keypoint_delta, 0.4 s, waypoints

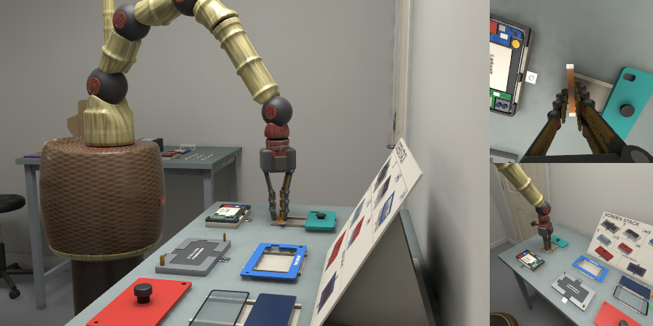R 87 362 1357, 1 100 0, 99 -1 13, 12. Camera 389, 0 16 99, 100 2 0

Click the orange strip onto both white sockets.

R467463510505501503497501497
